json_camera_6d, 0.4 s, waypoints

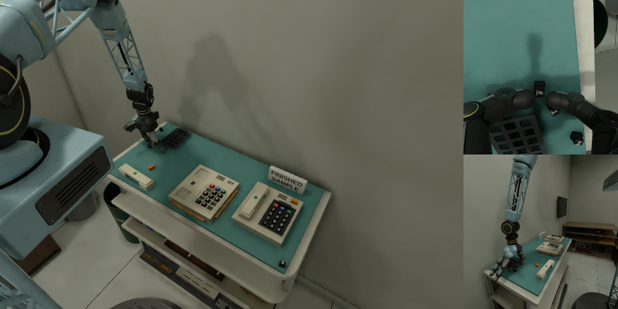R -388 -56 1313, -7 71 70, -67 -55 49, 13, tips 0 -19 158, 30 124 157, 0 17 160, -30 124 157. Base. Camera 896, 3 -74 -68
{"arm": {"position": [-0.388, -0.056, 1.313], "rotation": [-0.736, 0.441, -0.514, -0.674, -0.553, 0.490], "gripper": 0.013, "thumb": [0.000, -0.019, 0.158], "index": [0.030, 0.124, 0.157], "middle": [0.000, 0.017, 0.160], "ring": [-0.030, 0.124, 0.157]}, "base": [0.000, 0.000, 0.000]}

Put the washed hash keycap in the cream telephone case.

{"arm": {"position": [-0.388, -0.050, 1.320], "rotation": [-0.736, 0.442, -0.513, -0.674, -0.553, 0.490], "gripper": 0.013, "thumb": [0.000, -0.019, 0.158], "index": [0.030, 0.124, 0.157], "middle": [0.000, 0.017, 0.160], "ring": [-0.030, 0.124, 0.157]}, "base": [0.000, 0.000, 0.000]}
